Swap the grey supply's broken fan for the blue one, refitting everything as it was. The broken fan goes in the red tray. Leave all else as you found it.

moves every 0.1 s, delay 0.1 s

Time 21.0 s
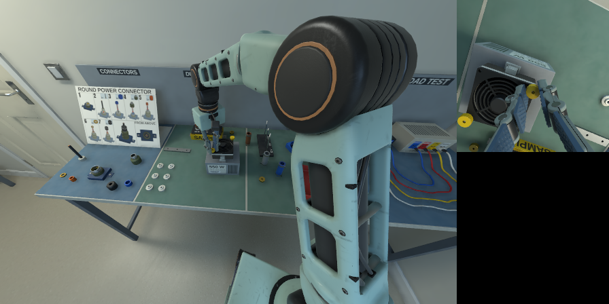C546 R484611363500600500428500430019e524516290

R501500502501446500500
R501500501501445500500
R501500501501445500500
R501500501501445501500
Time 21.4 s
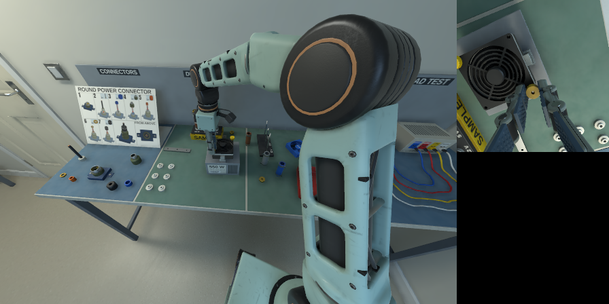C546 R484611363500600500501500400019e528517292

R501500501501445501500
R501500501501445500500
R501500501501446500500e507502504
R501500501501446500500
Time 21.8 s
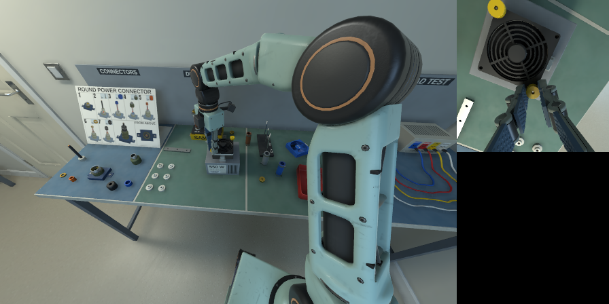C546 R484611363500600500574500433019e532518294

R501500501501446500500
R502500501501446500500
R502500501501447501500
R502500501500464501500
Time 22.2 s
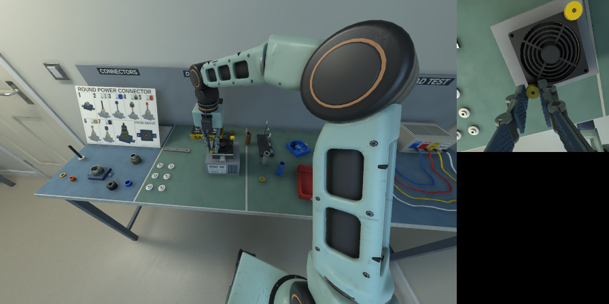C546 R484611363500600500600500506019e537519296

R502500501500485500500
hold
hold
R500500500500500500500
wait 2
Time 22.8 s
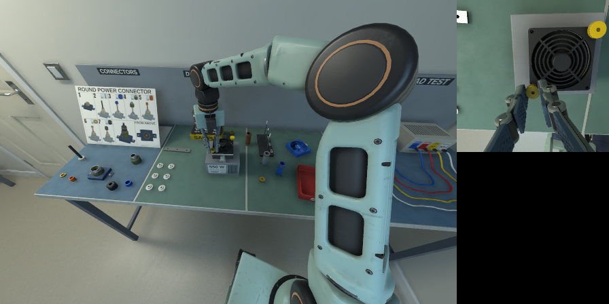C546 R484611363500600500598500520019e537520297

hold
R501500501500504500510
R502500501500511500509
R501500500500528500500
R500500499500545500500
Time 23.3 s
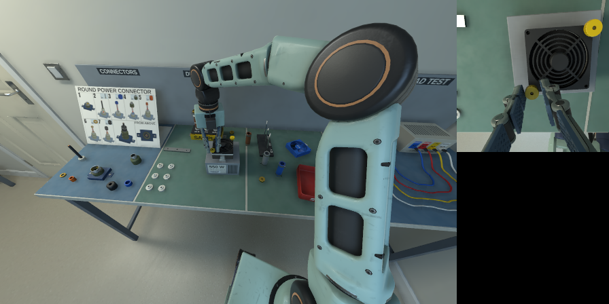C546 R485611364500600500600500508028e536519296

R499499500500553500500
R500500500500554500500
R500500500500554500500
R500500500499554500500
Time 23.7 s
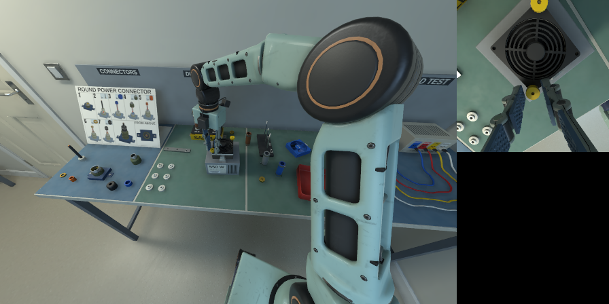C546 R485611363500600500576500435028e532517293

R500500500499554500500
R500500500500554500500
R499500499500554500500
R500500500499554500500
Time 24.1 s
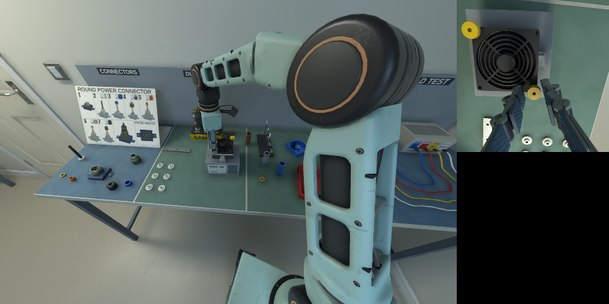C546 R485611363500600500496500400028e528516291

R500500501499555500500
R500500500500554500500
R500500499500554499500
R500500500499554500500
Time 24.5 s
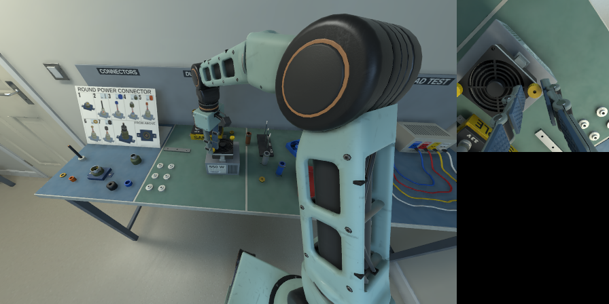C546 R485611363500600500424500435028e524516289

R499500501499554500500
R500500500500554500500
R500500499500554500500
R500500500500555500500
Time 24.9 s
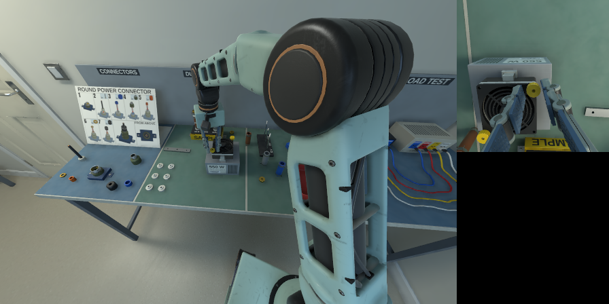C546 R485611363500600500400500499028e521515287

R500500500500555500500
R499500500500555500500
R500500500499554500500
R500500500499554500500
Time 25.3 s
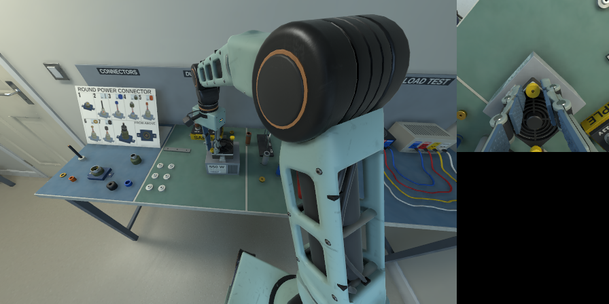C546 R485611363500600500431500573028e517516286

R500500500500554500500
R500500500500554500500
R500500500500555500500
R500500500500554500500
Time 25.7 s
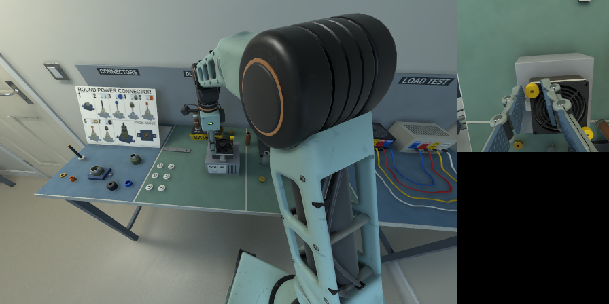C546 R485611364500600500505500600028e513516284

R500500500499554500500e487502495
R500500500499550500483
R499501500500528500500
R500500500500502499500
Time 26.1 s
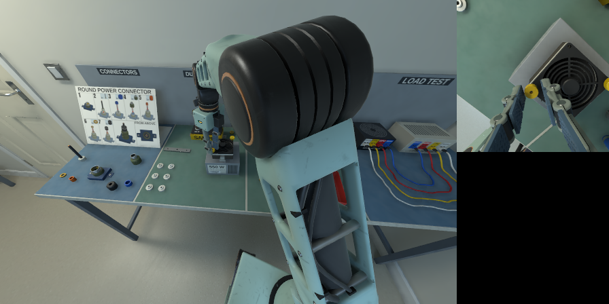C546 R485611363499600500572500569019e509517283

R501500501500475500500
R501500501501456500500
R501500501501447500500
R501500501501444500500
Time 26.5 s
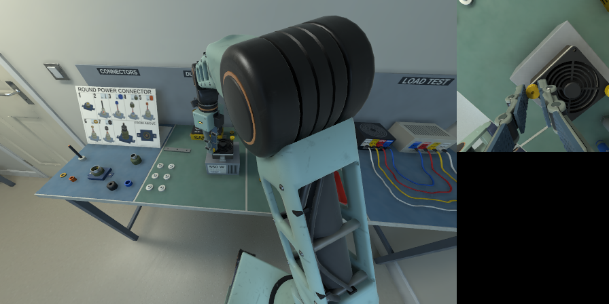C546 R484611363500600500536500593018e512516284

R501500501501445500500
R501500501501444500500
R502500501501445500500
R502500501501445500500
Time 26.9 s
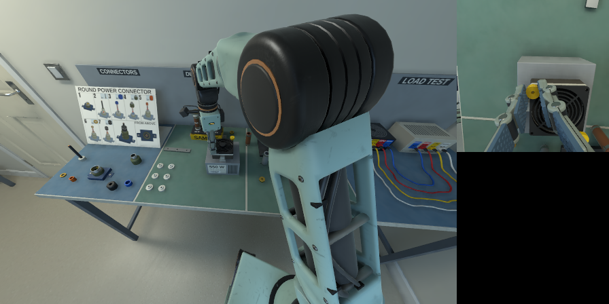C546 R484611363500600500457500590018e516516285

R502500502501445500500
R501500502500445500500
R501500502500445500500
R501500502501445501500
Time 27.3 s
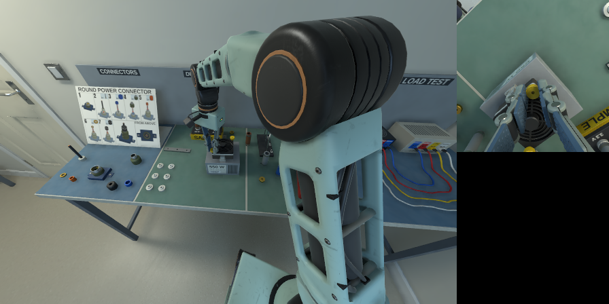C546 R484611363500600499405500530018e520516288

R501500502501445501500
R501500502501445500500
R501500502501445500500
R501500502501445500500
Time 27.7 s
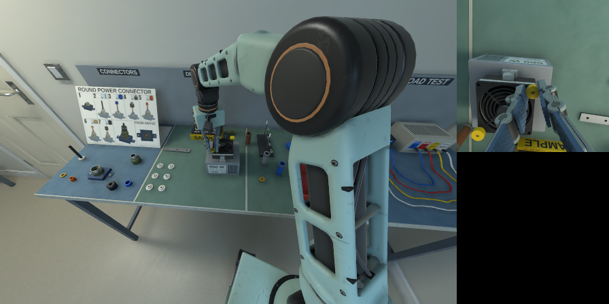C546 R484611363500600500412500452018e524516289

R501500502501445500500
R501500502501445500500
R501500502501445500500
R501499501501445500500
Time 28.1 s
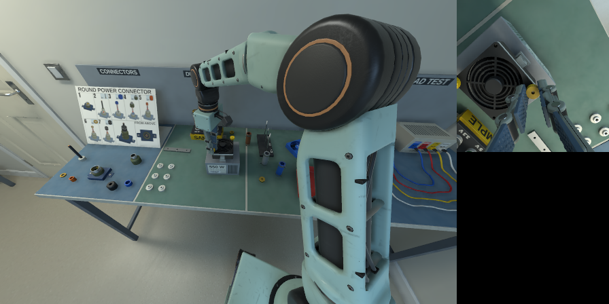C546 R485611363500600500475500403018e528516291

R501499501501445500500
R501500501501445500500
R501500501500446501500
R501500501500445501500e508502504
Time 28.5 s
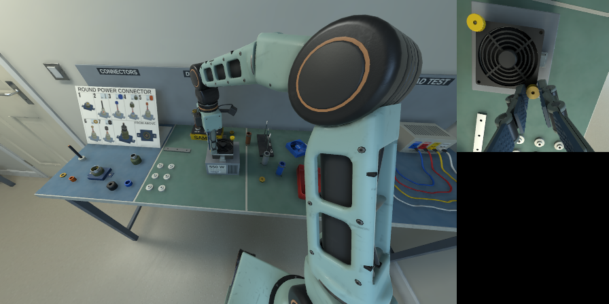C546 R485611363500600500554500416018e532518294

R501500501501446500500
R501499501501445500500
R502499501501445500500
R502499500500450501500
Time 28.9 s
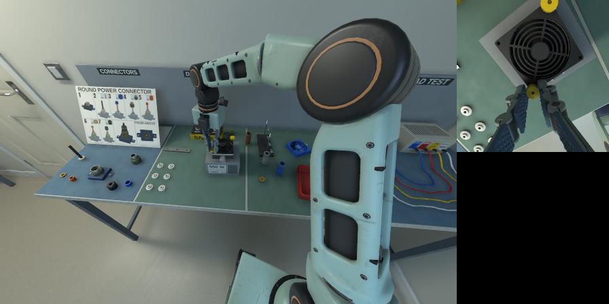C546 R484611363500600500598500480018e535519296

R502499500500468501500
R502499501500488500500
hold
hold
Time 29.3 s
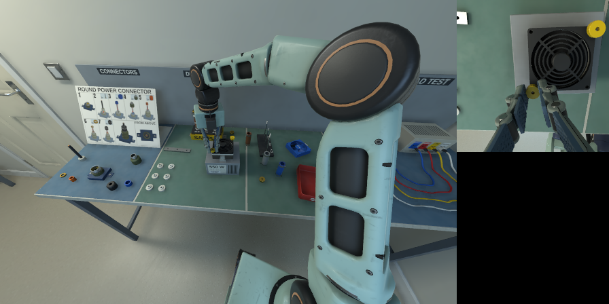C546 R484611363500600500598500520018e537519297

R500500500500500500500
hold
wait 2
R501500500500504500510
R502500501500511500500
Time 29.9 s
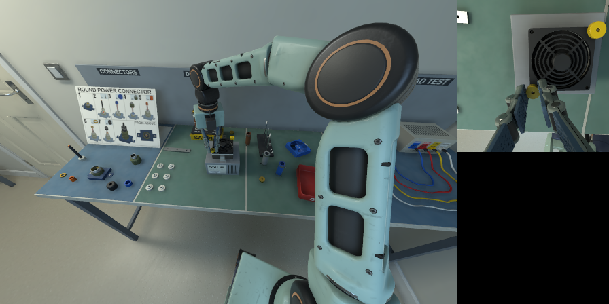C546 R484611363500600500598500519018e537519297

R502500501500528500500
R500499500500545500500
R499499499500552500500
R499500499499554500500
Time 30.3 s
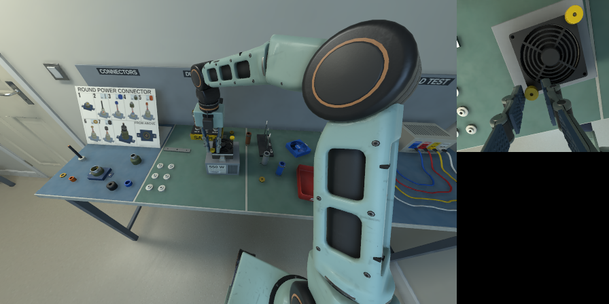C546 R485611364500600500595500470028e534518295

R500500500499554500500
R500500500500554500500
R500500500500555500500
R500500500500555500500
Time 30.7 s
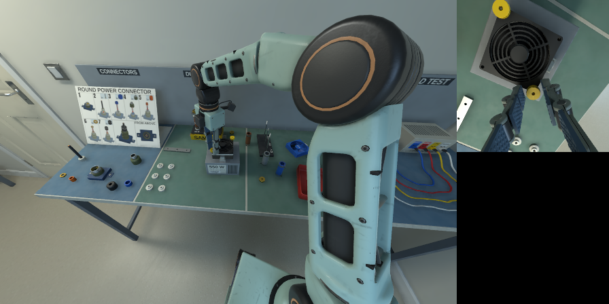C546 R485611363500600500545500411028e530517292

R500500500499555500500
R500500500499553500500
R500500500500554499500
R499500500500555499500
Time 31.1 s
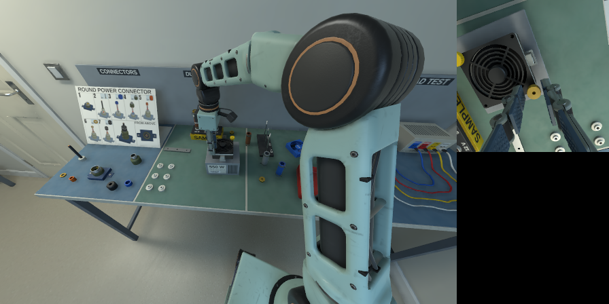C546 R485611364500600500466500406028e526516290

R499500500500554500500
R500500500499554501500
R500500500499554500500
R500500500500555500500
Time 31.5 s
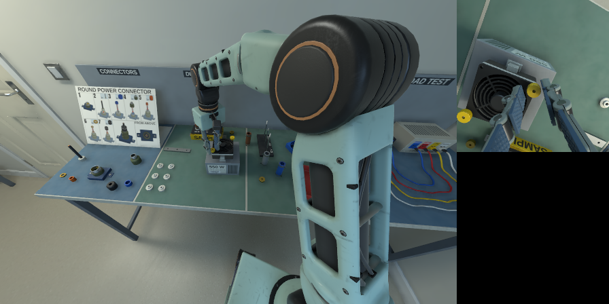C546 R485611364500600500405500470028e522516289

R500501500500554500500
R501500500500555500500
R500500500500554500500
R499500500500554500500
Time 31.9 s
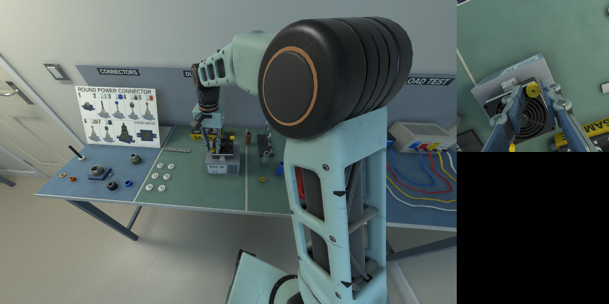C546 R485611364500600500408500540028e519515286

R500500500499554500500
R500500500499555500500
R500500500500554500500
R500500500500553500500
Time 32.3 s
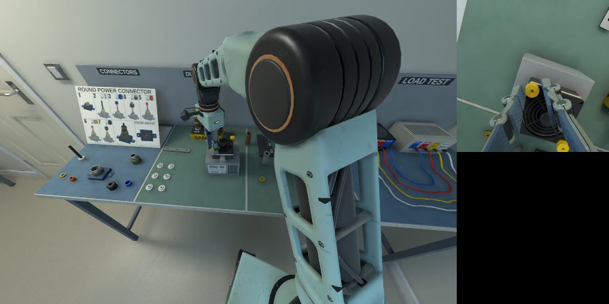C546 R485611363500600500466500594028e515516285

R500500500500554500500
R500500500500554500500
R499500499499555500500e487502495
R500500500499551500483
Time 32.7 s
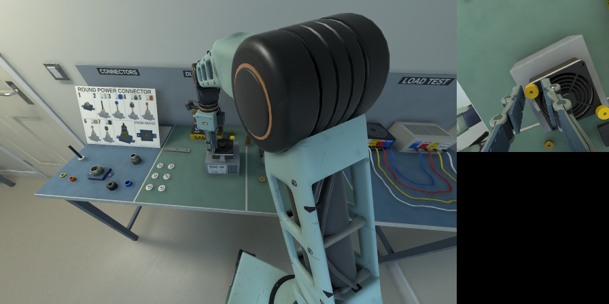C546 R485611363500600500544500590028e511516283

R500500500500529500500
R501500500500502500500
R501500501500474500500
R501500501501455499500
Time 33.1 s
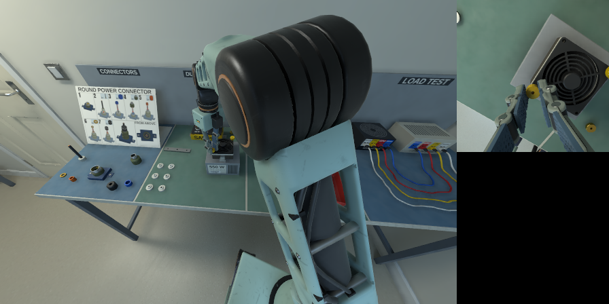C546 R485611363499600500567501574018e510516283

R501500501501447500500
R501500501500445500490
R501500501500446500500
R501500501501446500500
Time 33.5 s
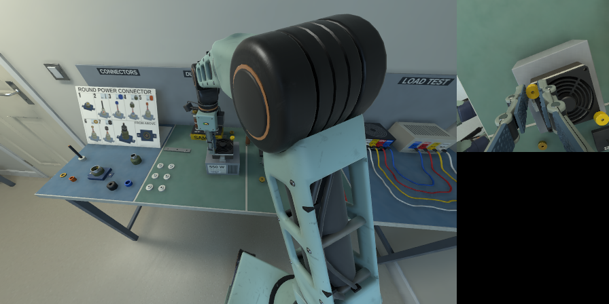C546 R484611363500600500495500600018e514516285

R501499501501445500500
R501499501501445500500
R501499501501446500500
R501499501501445500500
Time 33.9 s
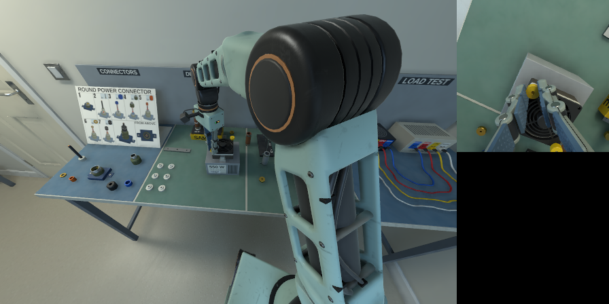C546 R484611363500600500418500558017e518516286

R501499502501445500500
R501499502501445501500
R501499502501446501500
R501499501501446500500
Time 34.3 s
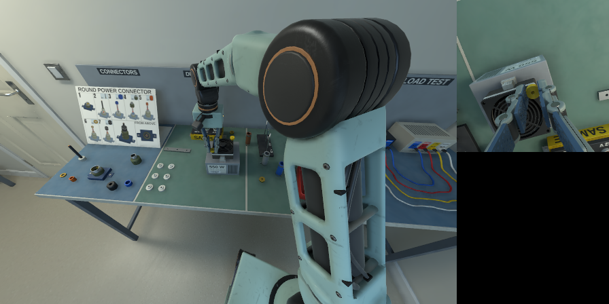C546 R485611363500600500401500490017e522516288

R501499501501446500500
R501499501500446501500
R501499501500446501500
R501499501501445500500
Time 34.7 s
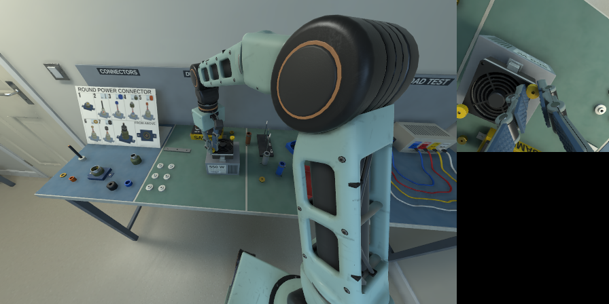C546 R485611363500600500439500421017e526516290

R501499501501446500500
R501499501500446501500
R501499501500446501500
R501499501501445500500e507501503
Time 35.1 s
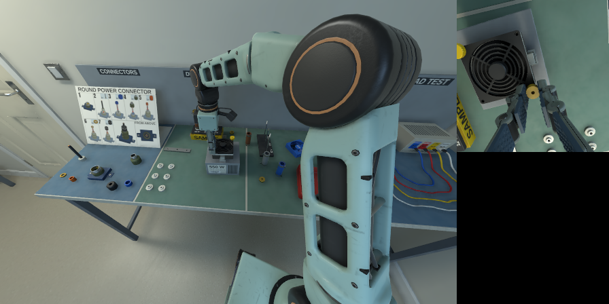C546 R485611363500600500516500401017e530517293

R501499501501446500500
R501499501501446500500
R501499501501445500500
R502499501501445500500
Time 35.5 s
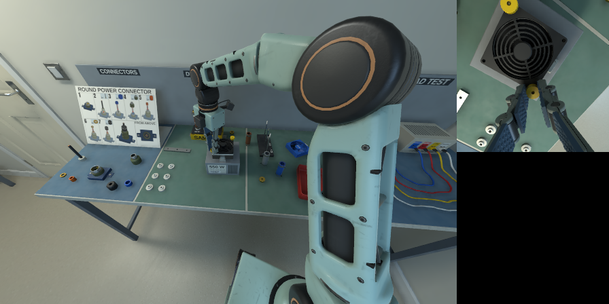C546 R484611363500600500583500444017e533518295

R502499501501446501500
R502500501500450501500
R501499501500468500500
R501497501500489499500
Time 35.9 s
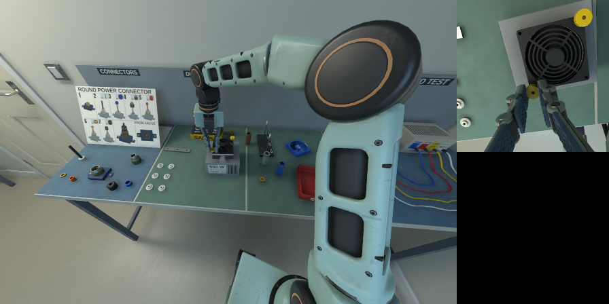C546 R484611363499600500599501515017e538519297

hold
hold
hold
R501493500
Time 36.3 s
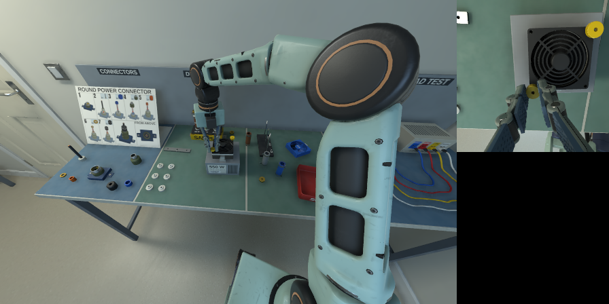C546 R484610363500600500598500519017e538520297

R501488500501504500500
R497484501501515500500
R488485500500528500500
R477491501499538500500
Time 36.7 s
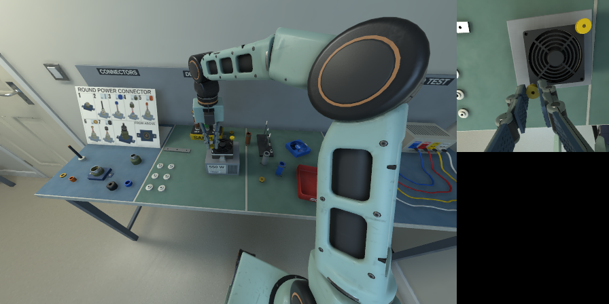C546 R481604364500600500599500490017e535518295

R468497502499544500500
R465501503499545499500
R464502503500547499500
R469505502501547500500
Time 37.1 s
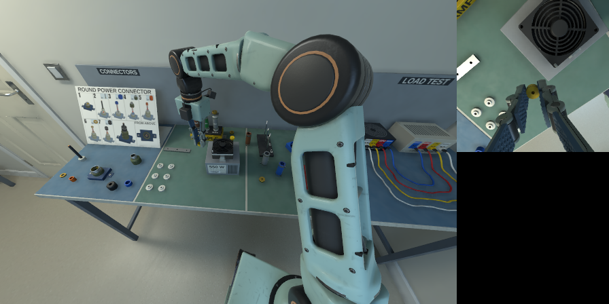C546 R469604365501600499577499436017e524523299

R474510502501547501500
R481516502500546501500
R485522501500547500500
R491528500500547500500
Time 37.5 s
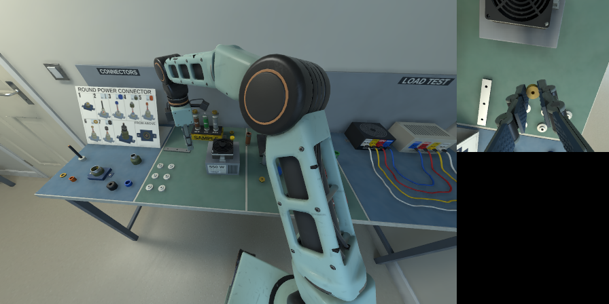C546 R459610366500600500517500401017e515526300

R496532500500546500500
R499534501500547500500
R500535500500547500500
R500536500500547500500
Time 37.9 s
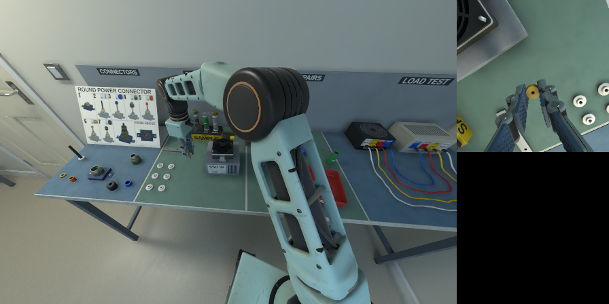C546 R458627366500600500443500418017e510529301

R500536500500546500500
R500532500500541500500
R500529500500534500500
R500521500501520500500
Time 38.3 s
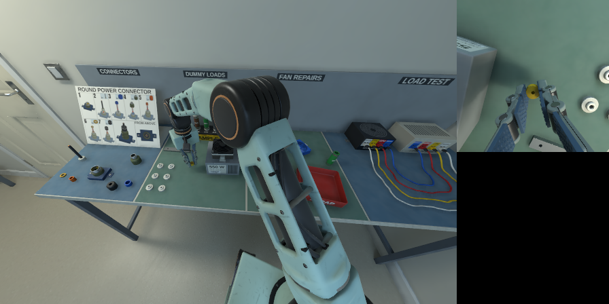C546 R458640366500600500408500461017e505533302

R500515500500509500500
R500507500
hold
hold
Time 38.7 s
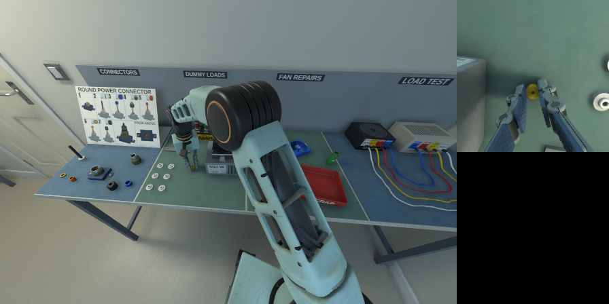C546 R458643366500600500406500465017e504534302

R500500500500500500500
hold
hold
hold
R500500500500500500514
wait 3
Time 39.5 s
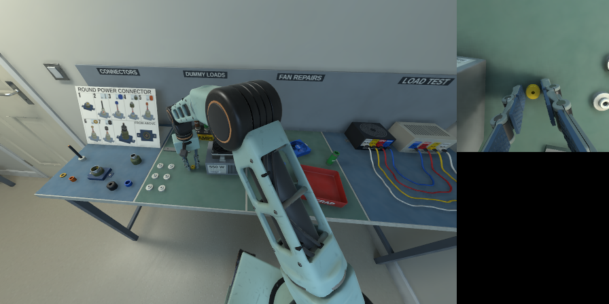C546 R458643366500600500406500465032e504534302

hold
hold
R500495500
R500487500500501500500
R500476500500511500500
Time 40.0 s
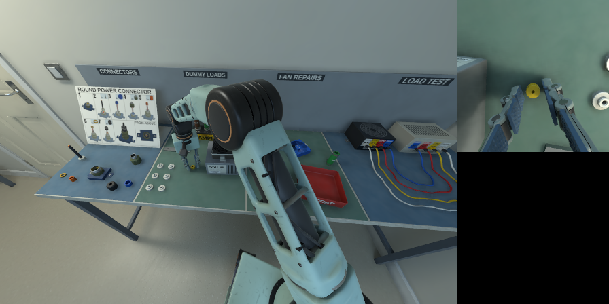C546 R458640366500600500406500466032e504533302

R500468500500524500500
R500460500500535500500
R500457500500542500500
R502458501500545500500
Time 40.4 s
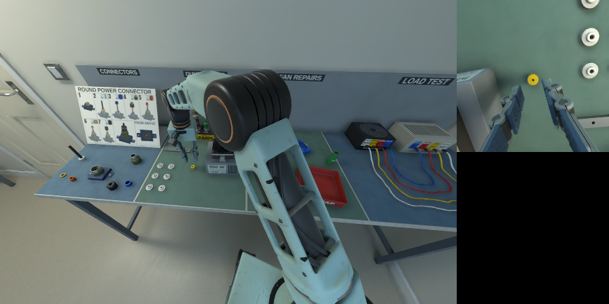C546 R458624366500600500401500513032e504528296

R505462501499545500500
R511466504499545500500
R516471506500546500500
R522479508500546500500
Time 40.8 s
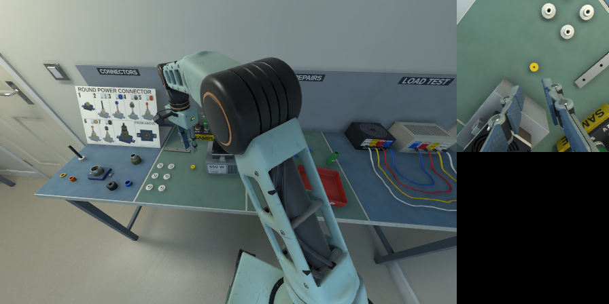C546 R463609368500600500431499573032e505524291

R527485511499545500500
R534490513499546500500
R538495515499546499503
R541498515500545499500
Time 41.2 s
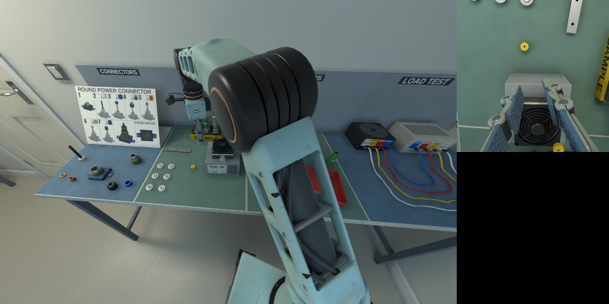C546 R477604373500600500493500600032e507522291

R542499516500545500500
R542499516500546500500
R542499516500546500500
R538500514500542500500
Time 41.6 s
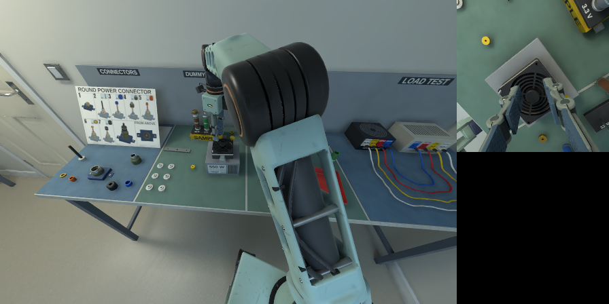C546 R495604379499600500557500582035e511522293

R534499512500536500500
R524499509500526499500
R514500506500516499500
R506500503500507499500
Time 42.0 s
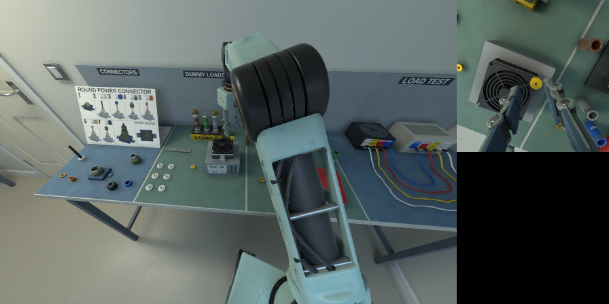C546 R506603383500600500586500551035e512523295

R502500501500502500500
R500500500
hold
R500500500500500500497
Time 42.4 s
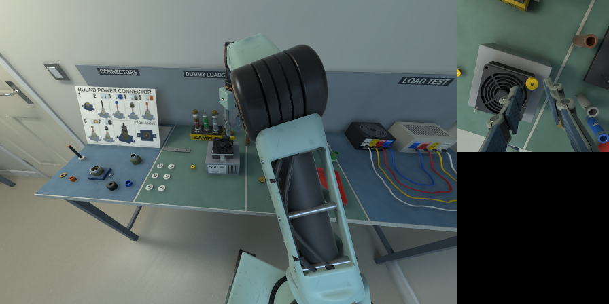C546 R506603383500600500586500551035e512524296

R499504500
R499509500500500500497
R499514499
R499516499
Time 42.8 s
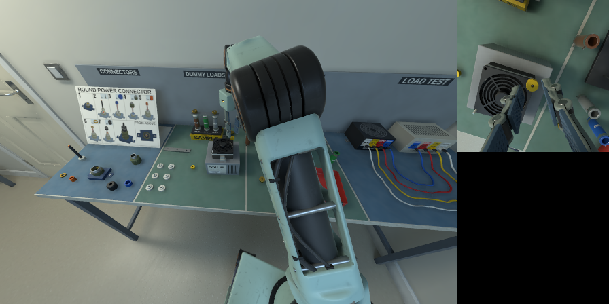C546 R506607383500600500586500550031e512524296

R499514500
R500511500
R500506500
R500502500
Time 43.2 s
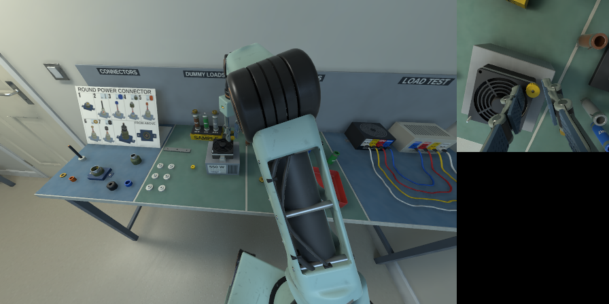C546 R506612383500600500586500550031e511525296

hold
R500500500500500499478
hold
hold
